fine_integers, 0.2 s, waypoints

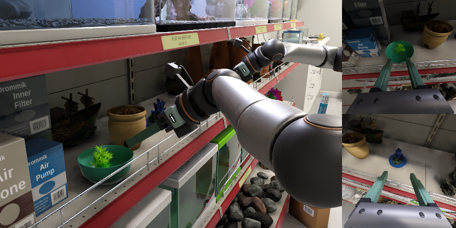R 608 -212 139, 80 17 -57, 21 -98 0, 65. L 594 244 118, 82 0 -57, 0 -100 0, 39. Camera 218 785 369, 46 -84 -29, -88 -48 0
60799,-21203,13934,-26890,-2904,-13992,6454,59430,24398,11842,27796,92,14612,3925

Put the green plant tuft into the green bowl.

60836,-21185,13900,-26832,-2864,-14080,6454,57824,24429,13253,27875,120,14488,3925
